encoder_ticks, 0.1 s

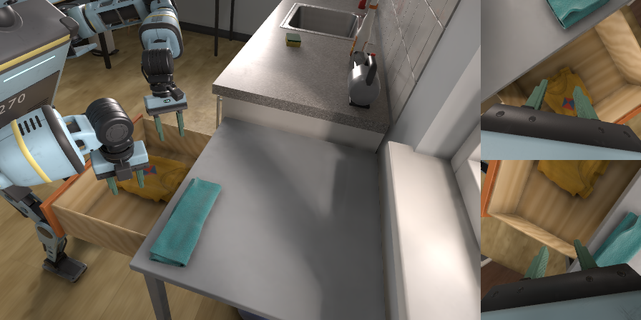R joints 123 35 -83 88 -84 95 -79, 559 -168 882, -7 10 -99, 73 68 1, 50. L joints 143 26 -111 100 -83 59 25, 558 60 878, 23 -23 -95, -72 -69 -1, 50. Torso joints 315. Base. Camera 931 -570 1437, -17 72 -67, 95 30 8
3448,2443,1103,3055,1098,3127,1151,50,3676,2348,783,3189,1108,2716,2336,50,315,0,0,2048

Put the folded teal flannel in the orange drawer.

3457,2433,1101,3006,1086,3144,1038,51,3681,2304,780,3148,1096,2710,2422,50,315,0,0,2048
